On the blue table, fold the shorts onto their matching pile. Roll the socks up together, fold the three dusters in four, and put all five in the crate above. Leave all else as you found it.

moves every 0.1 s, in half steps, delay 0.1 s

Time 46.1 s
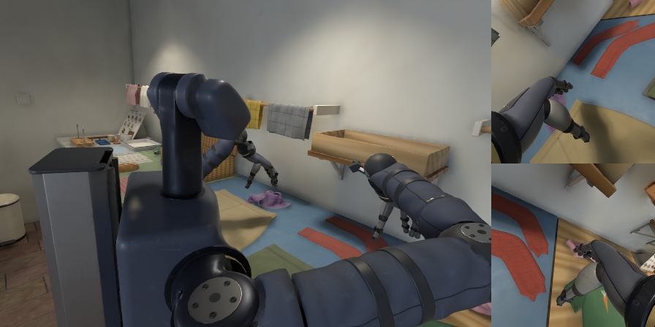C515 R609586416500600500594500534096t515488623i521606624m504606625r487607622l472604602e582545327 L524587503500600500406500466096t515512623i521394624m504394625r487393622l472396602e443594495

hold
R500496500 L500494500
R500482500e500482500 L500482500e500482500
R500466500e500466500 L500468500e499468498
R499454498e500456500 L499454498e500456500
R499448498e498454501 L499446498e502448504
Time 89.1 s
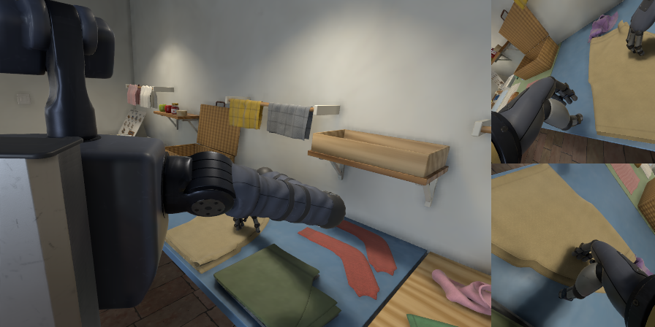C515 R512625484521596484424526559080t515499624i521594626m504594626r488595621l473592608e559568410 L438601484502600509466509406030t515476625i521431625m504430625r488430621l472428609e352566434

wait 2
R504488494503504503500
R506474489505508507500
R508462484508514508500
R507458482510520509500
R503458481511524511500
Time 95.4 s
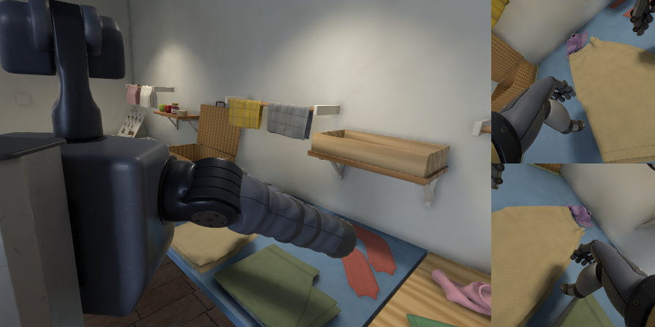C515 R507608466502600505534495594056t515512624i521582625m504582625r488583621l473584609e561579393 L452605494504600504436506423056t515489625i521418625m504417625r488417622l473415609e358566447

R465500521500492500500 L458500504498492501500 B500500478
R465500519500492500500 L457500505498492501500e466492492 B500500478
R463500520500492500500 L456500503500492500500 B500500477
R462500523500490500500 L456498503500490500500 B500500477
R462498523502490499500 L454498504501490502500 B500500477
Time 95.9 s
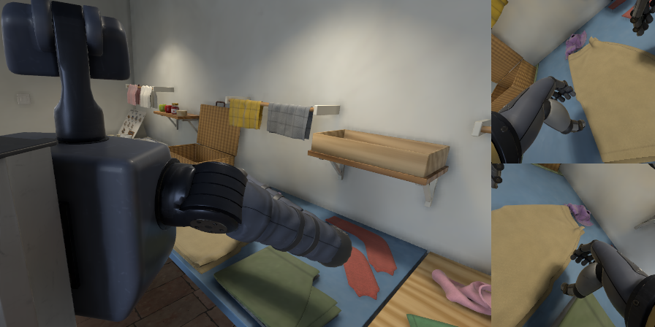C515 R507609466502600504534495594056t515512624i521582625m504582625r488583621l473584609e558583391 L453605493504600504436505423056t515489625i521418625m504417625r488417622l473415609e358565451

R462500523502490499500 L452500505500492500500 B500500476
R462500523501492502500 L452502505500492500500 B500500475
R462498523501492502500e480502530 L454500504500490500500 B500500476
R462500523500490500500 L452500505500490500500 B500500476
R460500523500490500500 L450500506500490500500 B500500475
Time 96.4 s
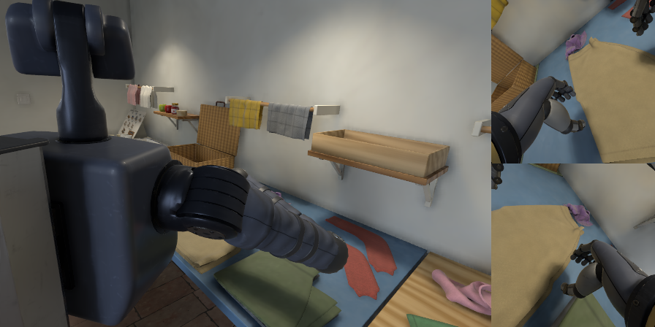C515 R507608466502600505534495594056t515512624i521582625m504582625r488583621l473584609e556585389 L453605494504600504436506423056t515489625i521418625m504417625r488417622l473415609e357565454

R459500521500490500500 L450500506498490501500 B500500475
R460498523500490500500 L452500505498490501500 B500500475
R461500525500490500500 L450500504500490500500 B500500475
R458500524502490499500 L450500504501490502500e459490485 B500500475
R458498524502490499500 L450500506501490502500e462490486 B500500476
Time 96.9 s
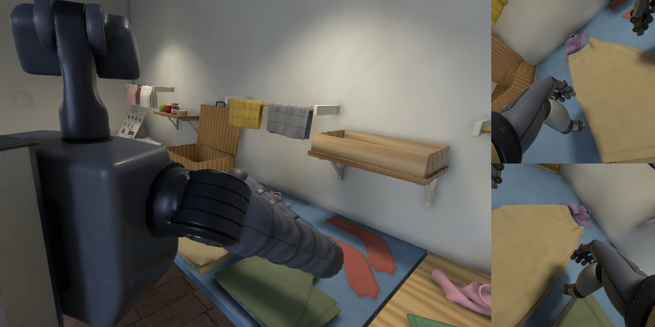C515 R507609466502600505534495594056t515512624i521582625m504582625r488583621l473584609e553587386 L453605493503600504436505423056t515489625i521418625m504417625r488417622l473415609e356564458

R460500523501490502500 L450500506500490500500e461490484 B500500476
R460502523500490500500 L450500504500490500500 B500500476
R460498523500490500500 L452498505500490500500 B500500476
R460498523500490500500 L452500505500490500500 B500500477
R459500521500490500500 L452500505500492500500 B500500477
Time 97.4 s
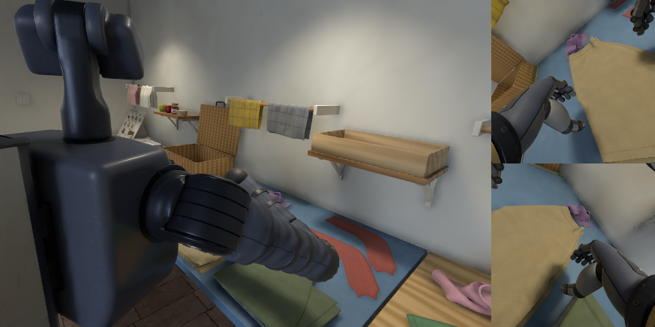C515 R507608466502600505534495594056t515512624i521582625m504582625r488583621l473584609e549587384 L453605494504600504436506423056t515489625i521418625m504417625r488417622l473415609e355562461

R461500521500490500500 L452500505498492501500 B500500477
R464500522501492502500 L454500504498490501500 B500500477
R464500522501492502500 L456500503500490500500 B500500478
R464500522500490500500e485494526 L456500503500492500500 B500500479
R464500522502490499500 L454500504500492500500 B500500480
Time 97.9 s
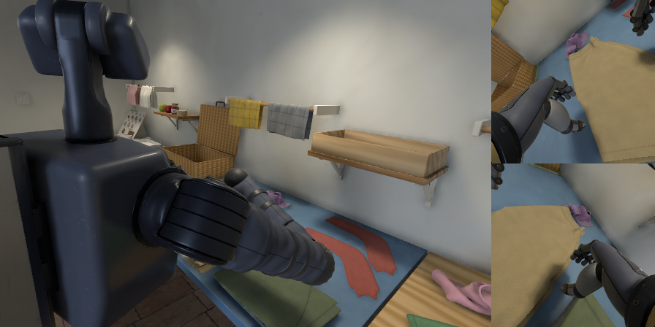C515 R506609467501600505533495594056t515512624i521582625m504582625r488583621l473584609e547587382 L452605494504600504436505423056t515489625i521418625m504417625r488417622l473415609e354560462

R465498521502492499500 L457500505500490500500 B500500480
R465498519500492500500 L458498504500492500500 B500500480
R468500518500492500500 L460500504500492500500 B500500481
R468500518500492500500 L462500503500492500500 B500500482
R468500518500492500500 L462500503500492500500 B500500483
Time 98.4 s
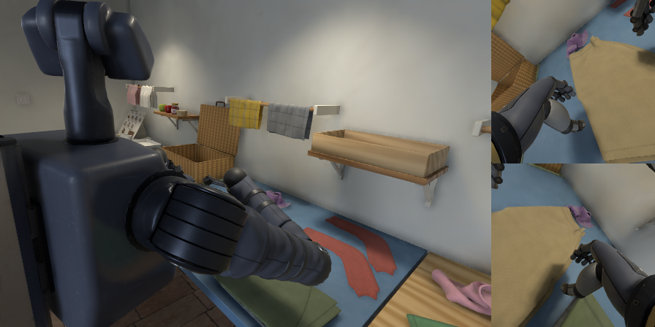C515 R506609467502600505533495594056t515512624i521582625m504582625r488583621l473584609e544587380 L452605494504600504437506423056t515489625i521418625m504417625r488417622l473415609e353557463

R470500517500492500500 L462500503500494500500 B500500484
R470498517500494500500 L465500504500494500500 B500500485
R474500515500494500500 L467500503498492501500 B500500485
R476500515501494502500 L470500502499494503500 B500500486
R477500512501494502500 L472498501501494502500 B500500487
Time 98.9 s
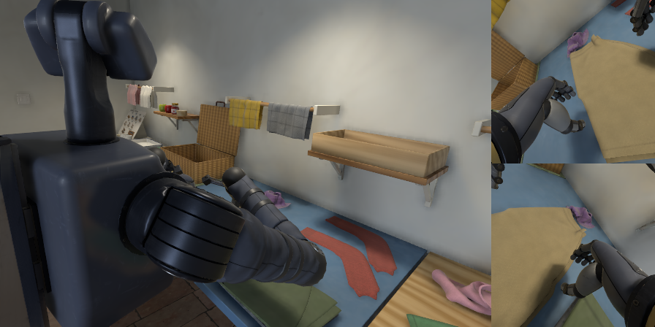C515 R505609468501600505533495594056t515512624i521582625m504582625r488583621l473584609e541586379 L450605494503600504437505422056t515489625i521418625m504417625r488417622l473415609e353553464

R477500512500494500500 L473498503500494500500 B500500488
R477500512502494499500 L473500503500496500500 B500500489
R479498513502496499500 L475502502500496500500 B500500490
R482500510500496500500 L477500501500496500500 B500500491
R484500509500496500500 L479500502500496500500 B500500492
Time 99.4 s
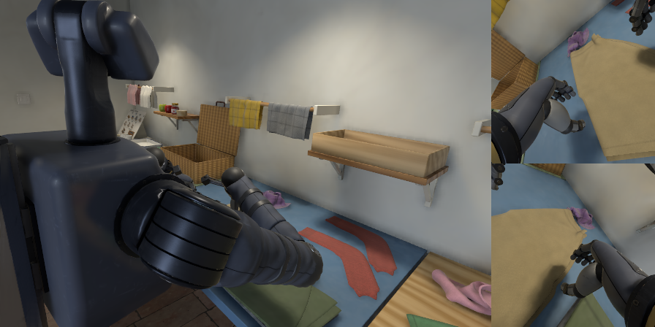C515 R504608468502600505532495595056t515512624i521582625m504582625r488583621l473584609e539586378 L449605494503600504438505422056t515489625i521418625m504417625r488417622l473415609e352550463

R484500509500496500500e496492510 L483500501500496500500 B500500493
R488500507500496500500 L485500500500496500500 B500500494
R490500506 L486500502500496500500 B500500496
R489498505500498500500 L487500501 B500500497
R491498504500498500500 L491498499 B500500498
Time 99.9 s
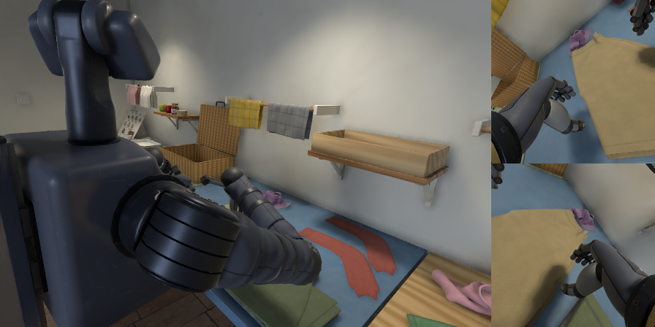C515 R503608469502600505531495595056t515512624i521582625m504582625r488583621l473584609e538585378 L448605494503600504439505421056t515489625i521418625m504417625r488417622l473415609e351548463

R494500502 L494498500500498500500 B500500498
R504500498 L504500500500500500500
R509500501 L510500502 B498500500
R509500505 L507500506 B496500500
R506498508 L505500507 B495500501
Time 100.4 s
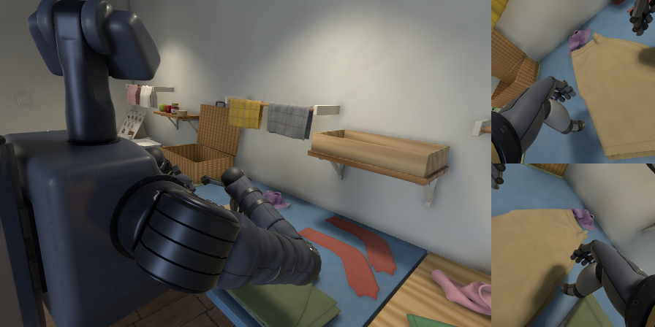C515 R504609469501600505531495595056t515512624i521582625m504582625r488583621l473584609e538585378 L448605494503600504438505421056t515489625i521418625m504417625r488417622l473415609e351548463

R506498510 L508498510 B493500501
R512500512 L512500514 B491500500
R515500515 L513500516 B489500500
R516498517 L516498517 B487500500
R517500519 L517498519 B486500500
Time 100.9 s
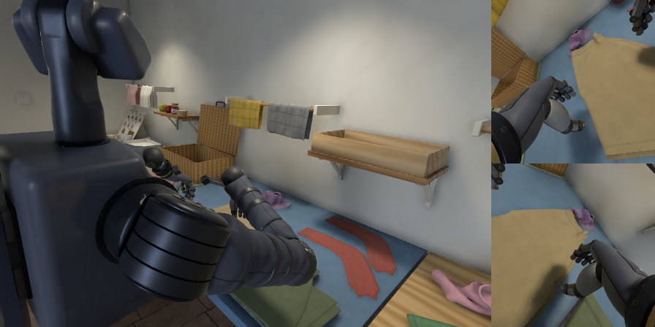C515 R503608469501600505531495595056t515512624i521582625m504582625r488583621l473584609e534583375 L448605494503600504438505421056t515489625i521418625m504417625r488417622l473415609e351551461

R517500521 L517498521 B486500500
R520500522 L520500522 B485500500
R523500523 L521500524 B485500500
R521498524 L521498524e523504514 B484500500
R518498523 L520498522 B484500500
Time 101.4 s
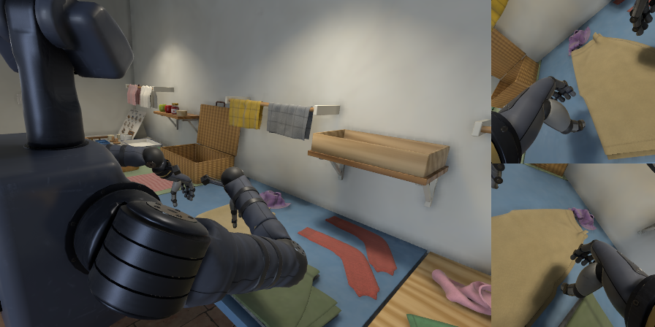C515 R503609469501600505531495595056t515512624i521582625m504582625r488583621l473584609e527581371 L448605494503600504438505421056t515489625i521418625m504417625r488417622l473415609e352553459

R519498520 L518500523 B485500500
R519500520 L519500520 B486500500
R517502521 L519500520 B486500500
R517500519 L517500519 B487500500
R515498515 L513500516 B489500500
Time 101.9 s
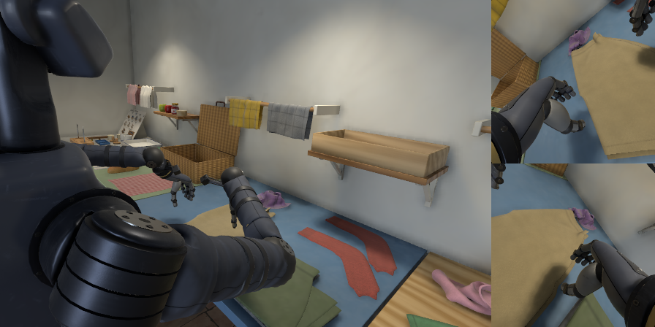C515 R503609469501600505530495595056t515512624i521582625m504582625r488583621l473584609e521578368 L448605494503600504438505421056t515489625i521418625m504417625r488417622l473415609e352555455

R512498514 L512500512 B491500500
R512500512 L512500512 B492500500
R508500510 L508500510 B494500500
R504500505 L504500505 B496500500
L503498503
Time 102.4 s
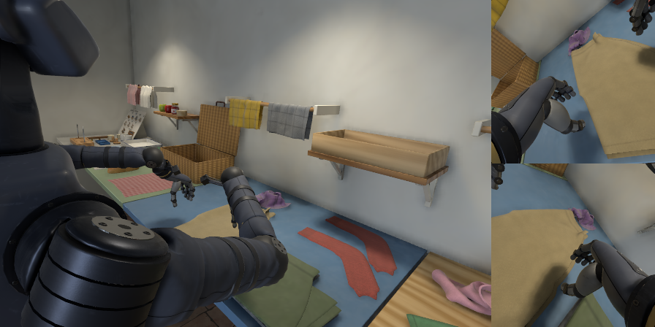C515 R503608469501600505531495595056t515512624i521582625m504582625r488583621l473584609e518577367 L448605494503600504438505421056t515489625i521418625m504417625r488417622l473415609e352556454

hold
hold
hold
hold
L500500500
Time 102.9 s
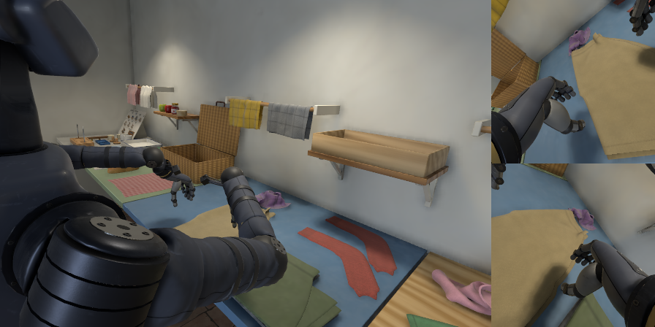C515 R503608469501600505531495595056t515512624i521582625m504582625r488583621l473584609e518577367 L448605494503600504438505421056t515489625i521418625m504417625r488417622l473415609e352556454

R500502500500502500500 L506504504500502500500
R501508502498504501500 L513508510500506500500
R500514504498508501500 L520512517498510501500
R500516504498512501500e496494506 L526518526499512503500
R500520504498514501500e497490508 L532522530499514503500
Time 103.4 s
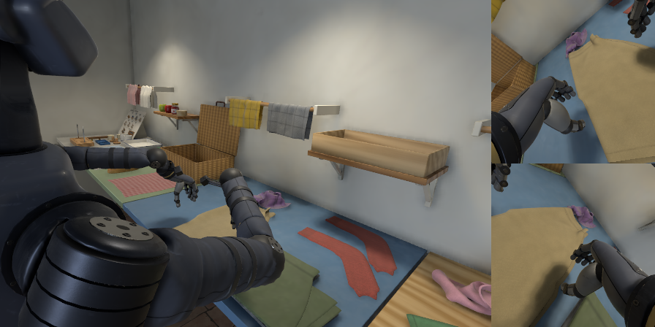C515 R503611469501600504536496593056t515512624i521582625m504582625r488583621l473584609e516577368 L452608498502600503433504426056t515489625i521418625m504417625r488417622l473415609e357558455

R502522504498514501500e493492509 L534522529498516501500
R502522504496514502500e490494508 L532524530498518501500
R502524504496516502500e489492511 L532528530499518503500
R500526504496516502500e490490513 L531530528499518503500
R500528504498516501500e492488512 L529534527498518501500
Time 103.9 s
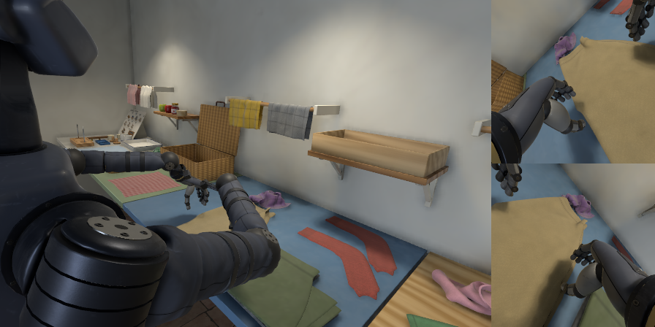C515 R503618470500600501549499587056t515512624i521582625m504582625r488583621l473584609e514574371 L461615506501600501422501438056t515489625i521418625m504417625r488417622l473415609e369562458

R501530502498514501500e495488509 L525538522500516500500
R501532502500510500500e496490506 L520540517500514500500
R500530500500506500500e495496504 L514540512500512500500
R502526499500506500500e495498504 L510536509500510500500
R500520500e497498503 L507526506
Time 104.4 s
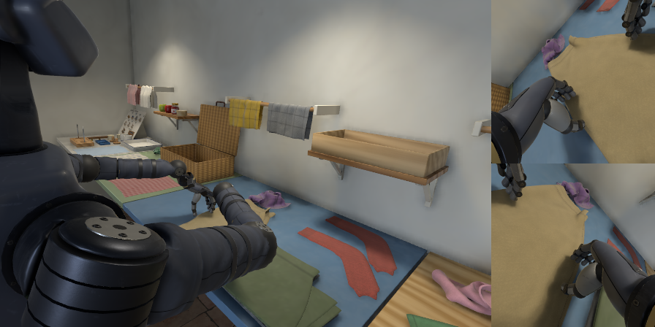C515 R503626471500600500557500582056t515512624i521582625m504582625r488583621l473584609e512572373 L466626511500600499414500449056t515489625i521418625m504417625r488417622l473415609e377566459

R500512500500504500500e498496501 L503516503502504499500
Re499496503 L500508500
L500502500500500500500
R499500498
hold
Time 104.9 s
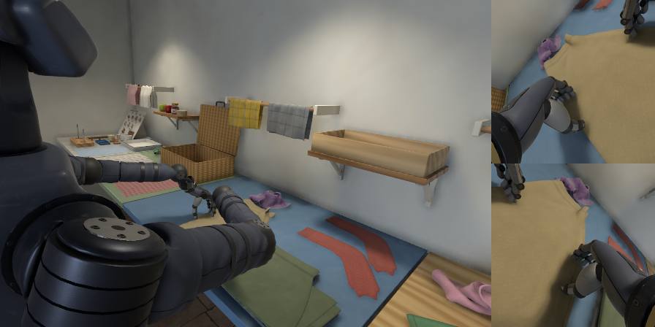C515 R503628471500600500559500581056t515512624i521582625m504582625r488583621l473584609e512572373 L467628511500600500413500450056t515489625i521418625m504417625r488417622l473415609e379567458

R500502500
R500502500 L500502500
R500504500 L500504500
hold
R500504500 L500504500
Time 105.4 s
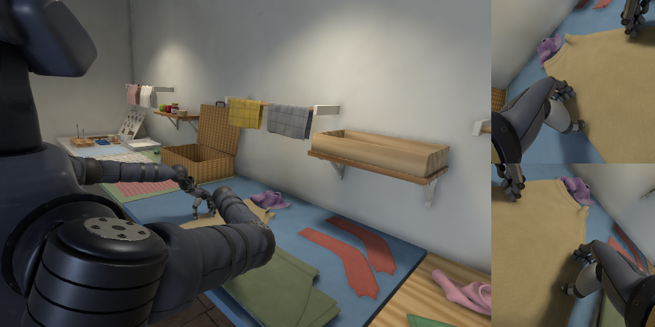C515 R503629471500600500559500581056t515512624i521582625m504582625r488583621l473584609e512572373 L467629511500600500413500450056t515489625i521418625m504417625r488417622l473415609e379568458

hold
R499504498 L499502498
L501502497
R502504499 L500504500
R500504500 L500504500
